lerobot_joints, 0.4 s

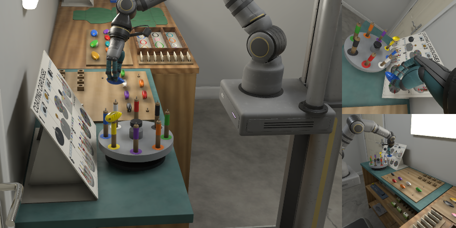R joints 43 39 49 88 6 48 -71, 545 38 191, 0 -1 -100, 47 88 -1, 11, tips 13 28 104, 20 51 105, 6 52 105. Torso joints 582. Base. Camera 619 1561 785, -15 -89 -43, -99 14 5
{"j1.pos": 42.9, "j2.pos": 39.3, "j3.pos": 49.3, "j4.pos": 87.7, "j5.pos": 6.0, "j6.pos": 48.4, "j7.pos": -70.5, "grip.pos": 14, "thumb_x.pos": 12.8, "thumb_y.pos": 27.7, "thumb_z.pos": 104.4, "index_x.pos": 20.1, "index_y.pos": 50.8, "index_z.pos": 105.4, "middle_x.pos": 5.6, "middle_y.pos": 51.6, "middle_z.pos": 105.1, "t1.pos": 582.1, "forward.pos": 0.0, "left.pos": 0.0, "turn_left.pos": 0.0}

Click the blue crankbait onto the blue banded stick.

{"j1.pos": 19.5, "j2.pos": 51.1, "j3.pos": 47.7, "j4.pos": 63.2, "j5.pos": -1.3, "j6.pos": 61.9, "j7.pos": -68.5, "grip.pos": 0, "thumb_x.pos": 13.0, "thumb_y.pos": 32.1, "thumb_z.pos": 103.3, "index_x.pos": 19.4, "index_y.pos": 49.7, "index_z.pos": 104.4, "middle_x.pos": 5.5, "middle_y.pos": 49.6, "middle_z.pos": 104.4, "t1.pos": 582.1, "forward.pos": 0.0, "left.pos": 0.0, "turn_left.pos": 0.0}
